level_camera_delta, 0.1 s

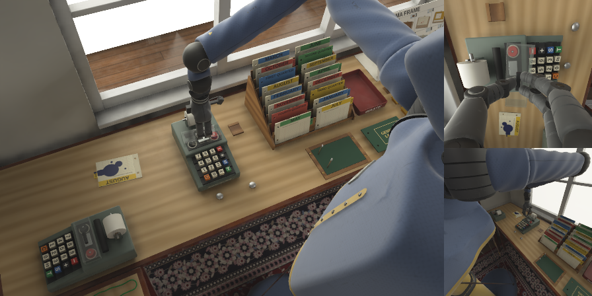R -39 1175 838, 0 100 0, 30 0 -95, 5, tips 0 -15 176, 15 13 178, -15 13 178. Base. Camera 1357, 3 84 54, 100 -3 0

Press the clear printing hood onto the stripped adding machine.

R508508512500488500495t500508496i500494497m500493497 B500500500
